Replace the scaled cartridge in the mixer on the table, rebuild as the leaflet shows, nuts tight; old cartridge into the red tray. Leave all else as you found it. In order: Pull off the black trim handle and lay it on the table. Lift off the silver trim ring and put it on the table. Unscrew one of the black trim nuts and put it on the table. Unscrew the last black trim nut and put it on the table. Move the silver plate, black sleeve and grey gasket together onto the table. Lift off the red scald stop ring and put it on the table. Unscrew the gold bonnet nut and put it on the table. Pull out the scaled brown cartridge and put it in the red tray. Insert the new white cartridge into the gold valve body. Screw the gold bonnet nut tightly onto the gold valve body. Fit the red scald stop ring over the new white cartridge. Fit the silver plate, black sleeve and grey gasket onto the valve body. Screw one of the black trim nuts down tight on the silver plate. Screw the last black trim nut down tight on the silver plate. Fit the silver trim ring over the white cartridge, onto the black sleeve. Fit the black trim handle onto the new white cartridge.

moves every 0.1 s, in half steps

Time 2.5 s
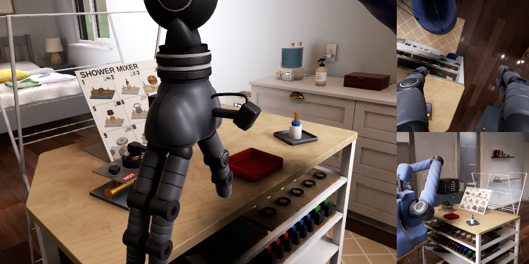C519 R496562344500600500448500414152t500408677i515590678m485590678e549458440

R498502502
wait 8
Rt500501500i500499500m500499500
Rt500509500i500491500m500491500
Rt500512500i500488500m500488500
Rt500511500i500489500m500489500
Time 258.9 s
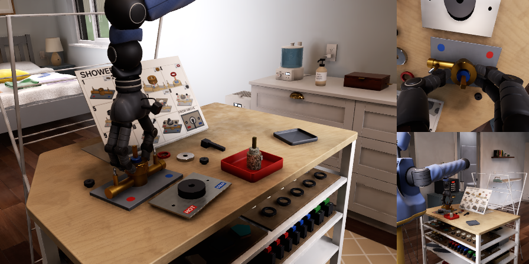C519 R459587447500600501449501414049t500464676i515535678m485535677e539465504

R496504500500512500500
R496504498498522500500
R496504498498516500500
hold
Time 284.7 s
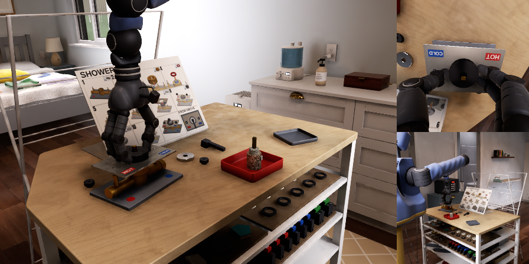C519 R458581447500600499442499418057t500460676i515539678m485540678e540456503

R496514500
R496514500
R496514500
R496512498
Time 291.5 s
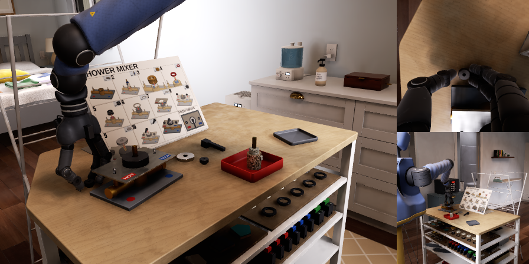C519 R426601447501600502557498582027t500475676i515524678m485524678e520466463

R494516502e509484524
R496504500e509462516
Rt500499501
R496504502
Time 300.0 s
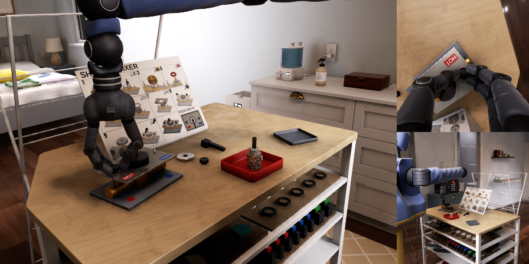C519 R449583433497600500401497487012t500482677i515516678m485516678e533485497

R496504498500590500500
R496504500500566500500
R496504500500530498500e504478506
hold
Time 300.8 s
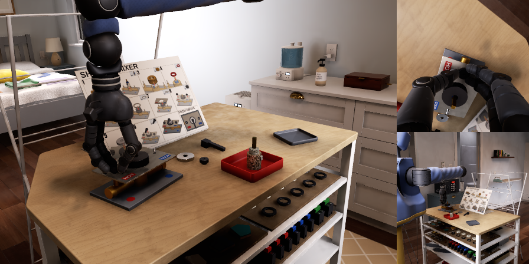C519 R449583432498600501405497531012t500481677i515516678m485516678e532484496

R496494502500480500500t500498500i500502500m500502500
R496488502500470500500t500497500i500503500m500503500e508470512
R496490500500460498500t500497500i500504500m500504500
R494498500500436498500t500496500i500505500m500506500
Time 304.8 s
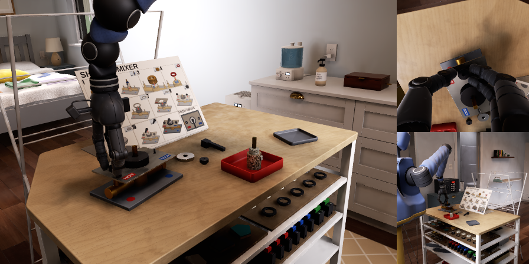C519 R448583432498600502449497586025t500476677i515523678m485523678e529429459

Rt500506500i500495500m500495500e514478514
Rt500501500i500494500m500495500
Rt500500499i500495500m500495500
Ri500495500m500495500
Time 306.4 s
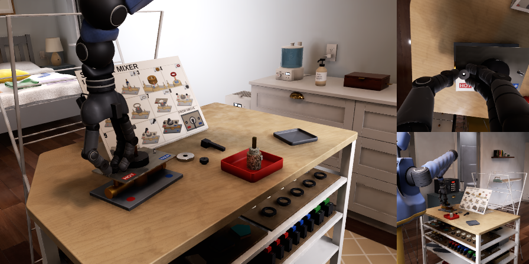C519 R448583432502600502568498573012t500482676i515516678m485516678e529444474

R496502502500608500500
R496504502500608498500
R496504502500608498500e511522538
R498502502500608500500
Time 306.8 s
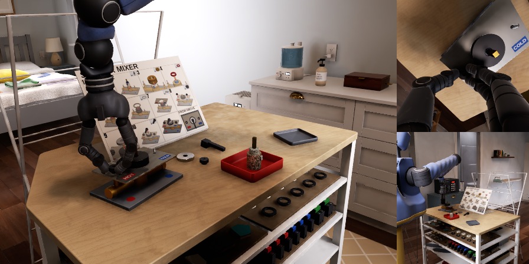C519 R448583432503600500600497502012t500481677i515515678m485516678e529454482

R498502502500606500500
R498504502500606500500e515520541
R498502500500604498500
R500502500500604498500
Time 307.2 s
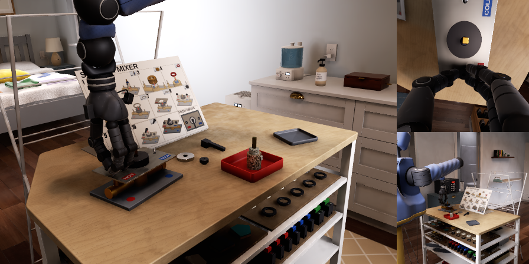C519 R448583433502600498573497432012t500481677i515515678m485516678e530462488

R498504500500604500500
R500504500500602500500e515520535
R500502500500602500500
R500502498500602500500
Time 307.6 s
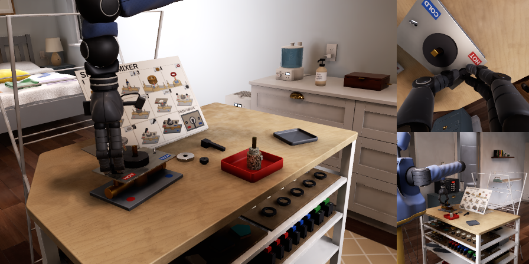C519 R448583433500600498506498400012t500481677i515515678m485516678e532471493

R498504498500600500500e513516526
R498504498498598498500
R498502498498596498500
R498502498500598500500e511510520
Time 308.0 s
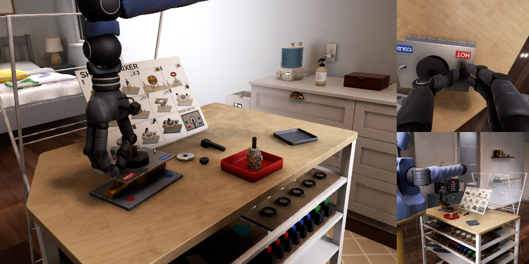C519 R449583433499600497439497421012t500481677i515515678m485516678e533478496

R498502498502600500500
R498502498500600500500
R496502498500598500500
R496502498500596498500
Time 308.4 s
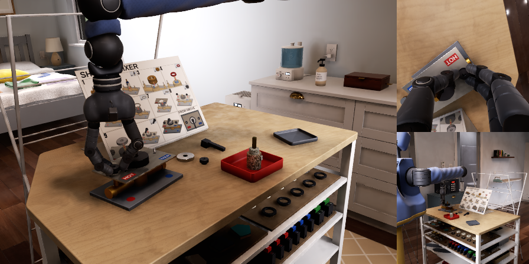C519 R449583433497600500402497482012t500482676i515516678m485516678e533484497

R496502498500592498500
R496502498500586500500
R496502498500558500500e504474508
R496502500500524500500
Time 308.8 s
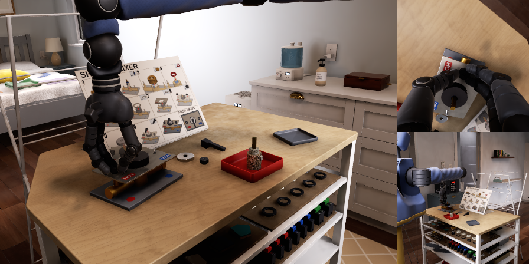C519 R449583432498600501405498532012t500482677i515516678m485516678e532486496

hold
R496502500500500500500
hold
Rt500512495i500490496m500491496
R496502500500498500500t500505498i500496498m500496498e504476512
R496502500500494500500t500499500i500501500m500501500
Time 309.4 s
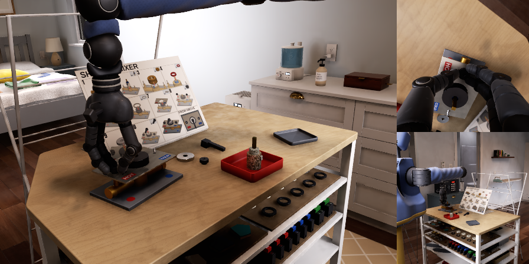C519 R449583432497600501406497533012t500481677i515516678m485516678e532485496

R496498500500488500500t500498500i500502500m500502500e506452508
R496494500500482500500t500497500i500503500m500503500
R496490500500472500500t500497500i500504500m500504500e510472512
R498496498500464498500t500496500i500505500m500506500
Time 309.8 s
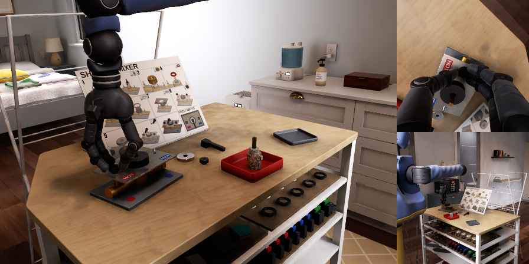C519 R449582432497600501402497520019t500478677i515519678m485519678e532480496

R494494500500442498500t500497500
R492494500500418500500i500503500
R496506500500404500500e510458512
R496504502500402498500
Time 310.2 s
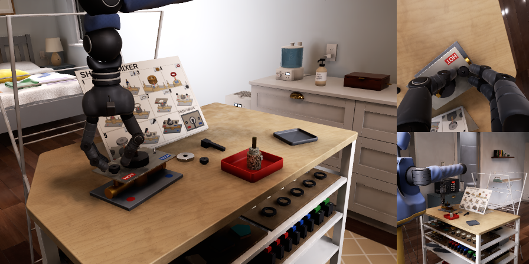C519 R449580433497600499406497467026t500475677i515523678m485523678e533476496

R496504500500402498500
R494504500500402500500e508452506
R494504500500402500500
R496504500500400500500
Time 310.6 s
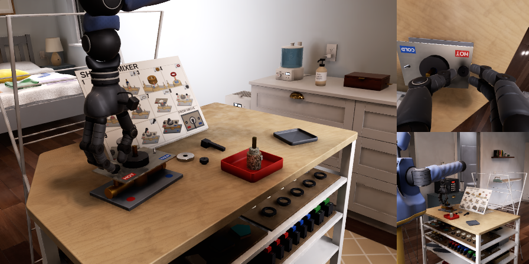C519 R448580433499600498452497413026t500475677i515523678m485523678e532470494

R496504500500402498500e506450498
R494504500500400498500
R494504500500398500500e504440490
R494504498500398500500
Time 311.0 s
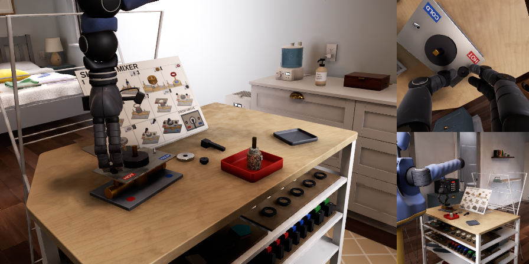C519 R448580433501600497523497403026t500475677i515524678m485524678e531462491

R494504500500396500500
R494504498500396500500e505438482
R494504498500396500500
R496504498500396500500
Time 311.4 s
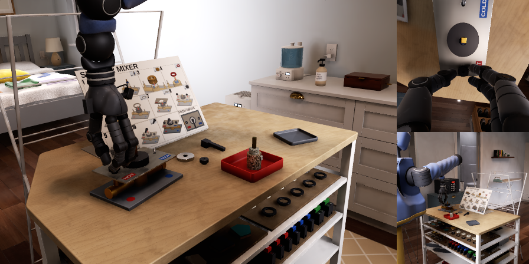C519 R448580432502600498584497446026t500475677i515524678m485524678e530454484

R496504498500394500500e507430474
R496504498500392500500
R496504498500392500500
R496504498500390500500
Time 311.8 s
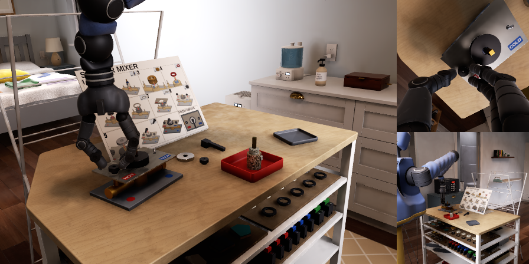C519 R448580432503600500598497521026t500475677i515524678m485524678e529444477

R496504498500390500500
R498504498500392500500e513424460
R498506500500392500500
R498502500500392500500
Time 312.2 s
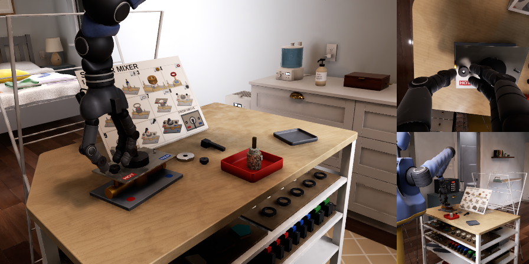C519 R448581432502600502552497585026t500475677i515524678m485524678e529435467

R498504500500392500500
R498504500500392500500
R498504500500392500500
R498512500500412500500e517452477
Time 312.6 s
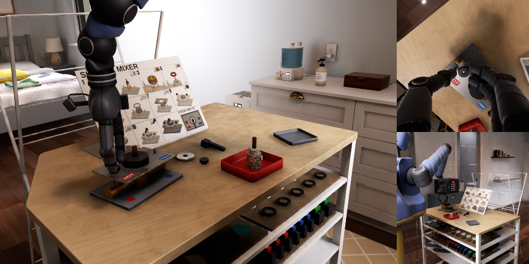C519 R448580432499600503475497597026t500475677i515524678m485524678e530427458

R498524502500440500500e510482508
R496522502500468500500e509490520
R496512502
hold
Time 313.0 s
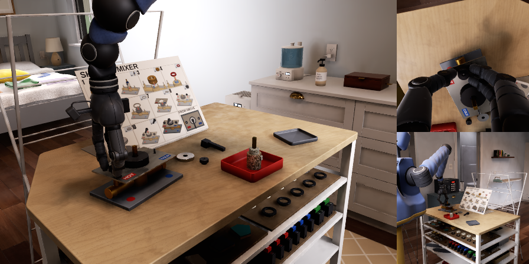C519 R448584432499600503448497586026t500475677i515524678m485524678e529429459

R498502498500500500500
hold
Rt500502500i500498500m500499500
R494506502t500506500i500495500m500496500
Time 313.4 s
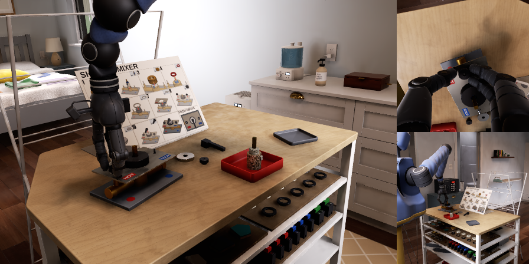C519 R449583432498600503448497586026t500475677i515523678m485523678e529429459

Ri500495500e514480514
Rt500506500i500495500m500496500
Rt500501500i500495500m500496501
Ri500495500m500496500
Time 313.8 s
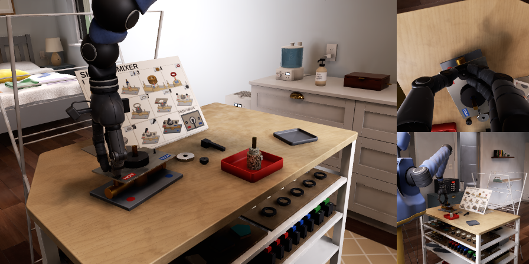C519 R448583432498600502448497586016t500480677i515518678m485519678e529430461

Ri500495500m500499500
Rt500506498i500497499m500497499
Rt500512495i500494497m500494497
Rt500516494i500491496m500490496
R496504500500502500500t500512496i500493497m500493498
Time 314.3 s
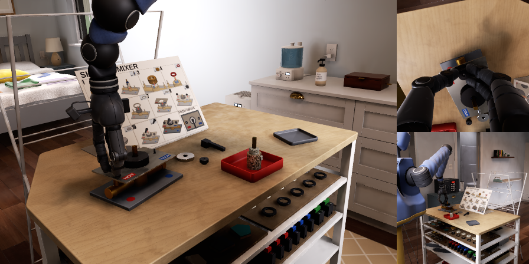C519 R448584432498600502448497586013t500481676i515516678m485517678e529430461

R496502502500532500500t500511496m500493498
R496502502498574500500t500511496i500493497
R494504502498600500500t500512495i500492497m500492497
R494504502500608498500t500514495i500490496m500491497
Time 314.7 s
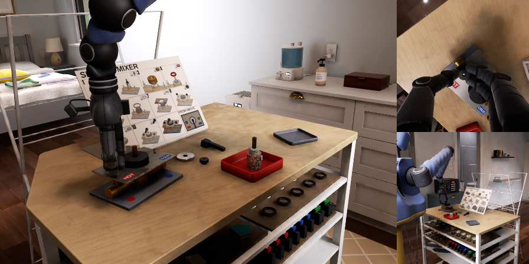C519 R448584432499600502491498600012t500481677i515515678m485517678e529435467

R494504500500608498500t500515494i500490496m500490496
R496502500500608500500
R496502502500608500500
R496504502500608500500
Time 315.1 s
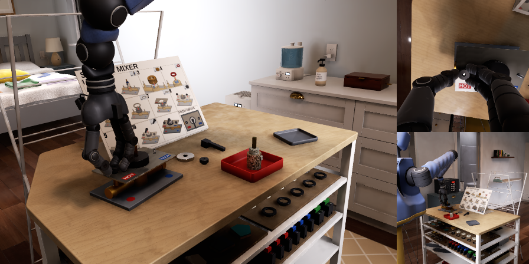C519 R448584432502600501565498576012t500482677i515515678m485517677e529445475

R496502502500608498500e509520538
R496502502500608498500
R498504500500610500500
R498502500500608500500e515518543
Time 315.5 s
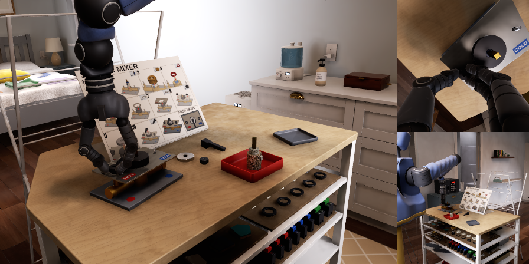C519 R447584433502600500600498506012t500482677i515515678m485516677e529455483

R498502500500606500500
R498502500500604498500
R498502500500604498500
R498504500500602500500
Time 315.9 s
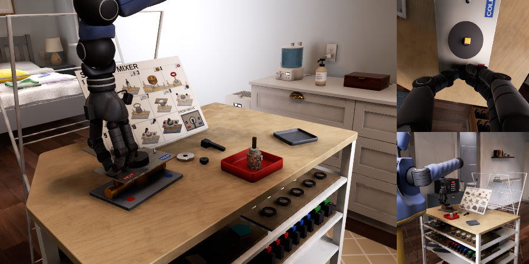C519 R448584433502600498575497434012t500482677i515515678m485517677e530464489

R498502498500602500500e515518535
R498502500500604500500
R498504498500602500500
R498502498500600500500e513512526
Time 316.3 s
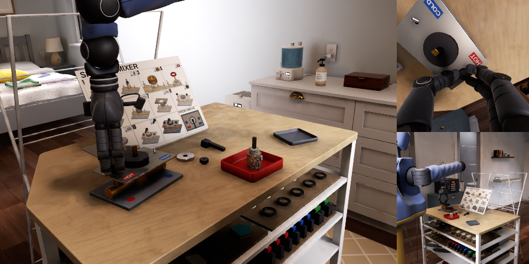C519 R448584433500600498510498400012t500482677i515515678m485517677e532472494

R498502498498598500500
R498502498498598500500
R496502498500598498500
R496502498500598498500
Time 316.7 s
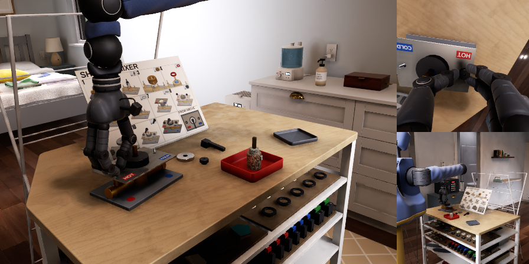C519 R449584433498600498449497414012t500482677i515515678m485517677e533479496

R496502498500598500500e509508516
R496502498500598500500
R496502498500598500500
R494502498500598500500
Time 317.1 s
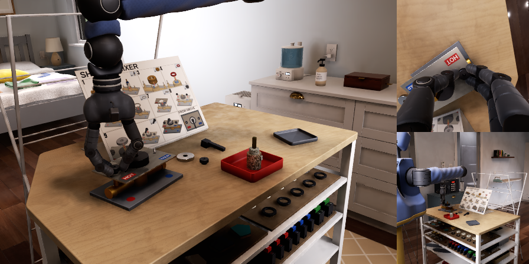C519 R449584433497600499403497478012t500482677i515515678m485517677e533484497

R494502498500596500500
R494502498500582500500e502480506
R494502500500546500500
hold
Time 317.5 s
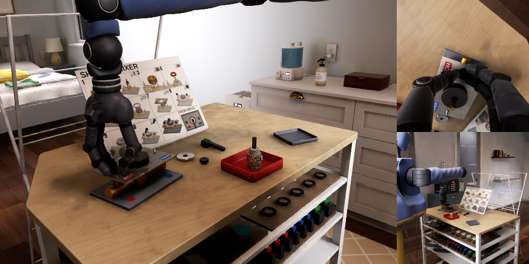C519 R449584432497600501405497533012t500482677i515515678m485516677e532486496

hold
hold
R496504500500500500500
hold
hold
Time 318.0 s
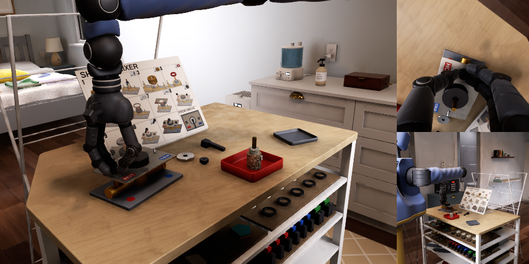C519 R449584432497600500406497534012t500482677i515515678m485517677e533486496

hold
R496504500500500500500
hold
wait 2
R496502500500496500500t500512496i500491497m500493498e506474508
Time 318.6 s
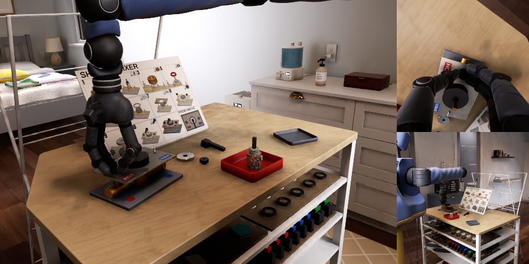C519 R449584432497600500406497534012t500482677i515515678m485517677e533486496

R494502502502490498500t500504498i500497499m500497499e502462506
R494498502502484498500t500499500i500501500m500501500e504454508
R496492500500480500500t500499500i500502500m500503500
R496486502500470500500t500498500i500503500m500504500
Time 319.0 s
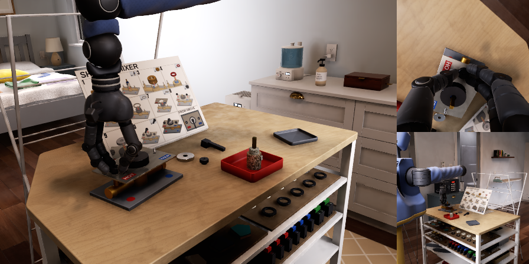C519 R449582432497600501403497525016t500479677i515517678m485518678e532481496

R496490500500460500500t500497500i500504500m500505500
R496498500500436498500t500496499i500506500
R496502500500414498500
R496504500500402500500
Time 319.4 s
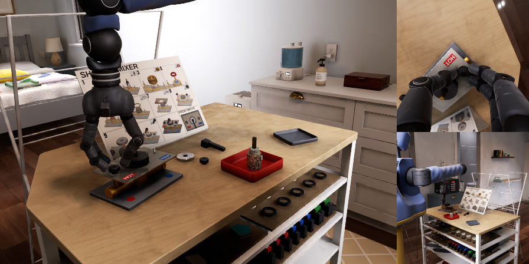C519 R449580433498600499402498481024t500476677i515522678m485522678e532477496

R496504500500402500500t500499500m500501500
R496504502500402500500
R494504500500400500500e506450502
R494504500500402498500
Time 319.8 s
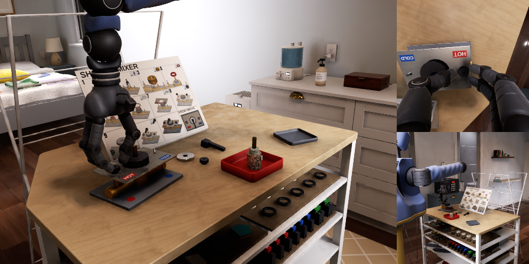C519 R448580433498600498439497421026t500475676i515523678m485523678e533472495

R494504498500402498500
R494504500500400500500e506446498
R494504500500398500500
R496504500500398500500
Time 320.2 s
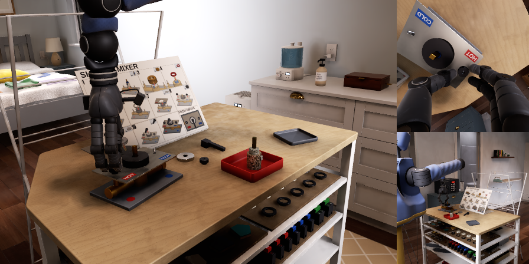C519 R448581433500600497499497400026t500475676i515523678m485523678e531464491

R494504498500398500500e504442488
R494504500500396500500
R494502498500398500500
R494504498500398500500e505436478
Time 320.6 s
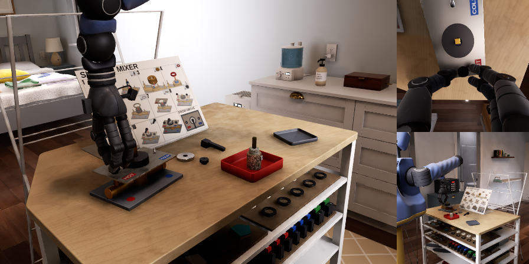C519 R448580433502600498575497434026t500475676i515523678m485523678e530456486

R496504498500394500500
R496504498500392500500
R496504498500392500500
R496504498500392500500e509426466
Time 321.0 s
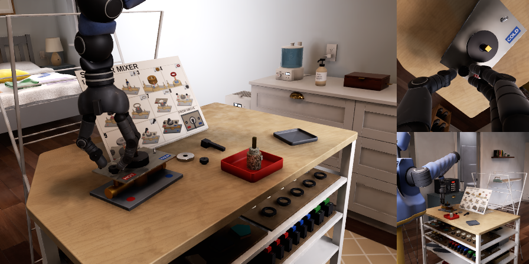C519 R448580432503600500600497506026t500475676i515523678m485523678e529447479

R498504496500392500500
R498502498500392500500
R498504500500392500500
R496504500500392500500
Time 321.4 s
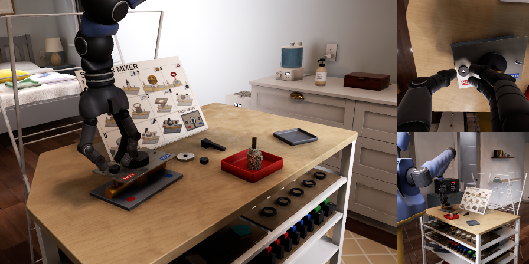C519 R448580432502600502572497569026t500475676i515523678m485523678e529437470

R498504500500392500500
R498504500500392500500e517426457
R498504500500392500500
R498504500500396500500
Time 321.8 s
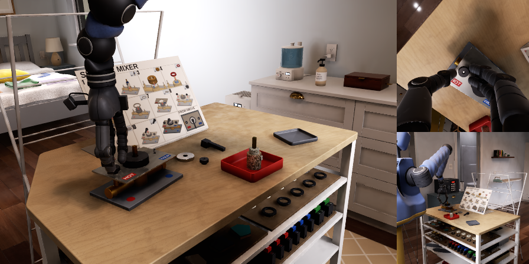C519 R448580432500600503491497600026t500475676i515523678m485523678e530428460

R498514500500418500500e514462486
R498524502500446500500e511486516
R496522502498472500500e511490522
Re512480512
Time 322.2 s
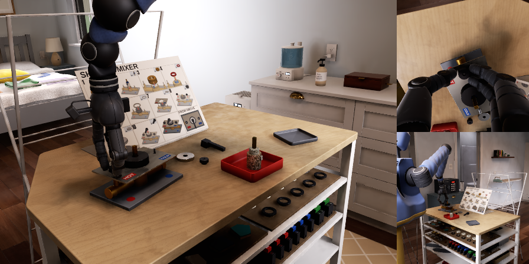C519 R448584432499600502449498586026t500475676i515523678m485523678e529429459

R496504500500500500500
hold
hold
hold
